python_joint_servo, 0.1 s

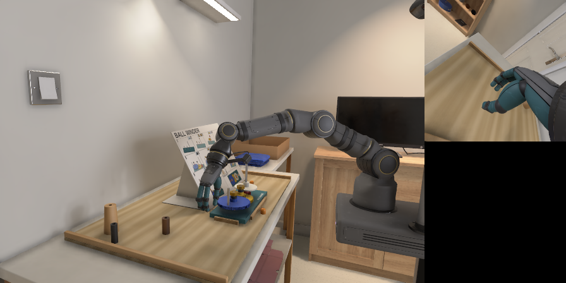R joints -29 53 11 49 21 53 -55, 512 412 95, 0 0 -100, 18 98 0, 36, tips 12 15 105, 20 63 105, 5 63 105. Torso joints 439. Base. Camera 210 1097 391, 39 -91 -15, -92 -40 1
arm.servo_j([-0.512, 0.931, 0.191, 0.847, 0.373, 0.933, -0.952])
arm.gripper.move(0.036)
arm.move_thumb(0.012, 0.015, 0.105)
arm.move_index(0.020, 0.063, 0.105)
arm.move_middle(0.005, 0.063, 0.105)
torso.move(0.439)
base.move(0.000, 0.000, 0.000)

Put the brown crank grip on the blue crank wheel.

arm.servo_j([-0.513, 0.937, 0.191, 0.837, 0.372, 0.938, -0.950])
arm.gripper.move(0.035)
arm.move_middle(0.005, 0.062, 0.105)
base.move(0.009, 0.005, -0.001)
